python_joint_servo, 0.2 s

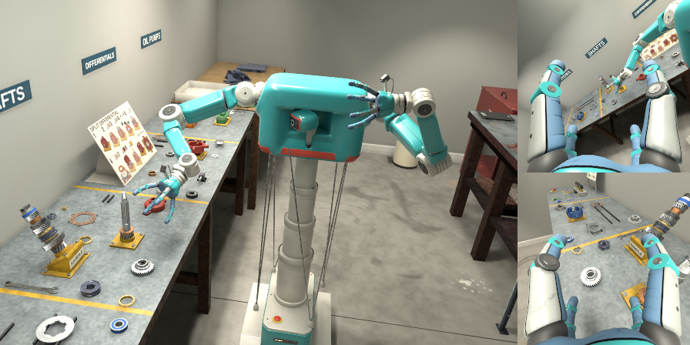R joints 22 70 -43 105 -3 -58 -133, 543 -504 182, 83 -38 -41, -56 -52 -65, 126, tips 0 -71 123, 71 0 123, 0 70 123, -70 0 123. L joints 54 41 -3 108 -66 71 -104, 417 116 566, 2 -99 -14, -99 -4 12, 126, tips 0 73 123, 73 0 123, 0 -73 123, -73 0 123. Torso joints 559. Base. Camera 1787 -7 957, -90 -10 -43, -14 99 6
right.servo_j([0.389, 1.217, -0.753, 1.839, -0.059, -1.004, -2.316])
right.gripper.move(0.126)
right.move_thumb(0.000, -0.071, 0.123)
right.move_index(0.071, 0.000, 0.123)
right.move_middle(0.000, 0.070, 0.123)
right.move_ring(-0.070, 0.000, 0.123)
left.servo_j([0.944, 0.710, -0.053, 1.889, -1.159, 1.244, -1.809])
left.gripper.move(0.126)
left.move_thumb(0.000, 0.073, 0.123)
left.move_index(0.073, 0.000, 0.123)
left.move_middle(0.000, -0.073, 0.123)
left.move_ring(-0.073, 0.000, 0.123)
torso.move(0.559)
base.move(0.000, 0.000, 0.000)

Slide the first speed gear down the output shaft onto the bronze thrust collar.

right.servo_j([0.481, 1.102, -0.799, 1.624, -0.094, -0.870, -2.351])
right.move_middle(0.000, 0.071, 0.124)
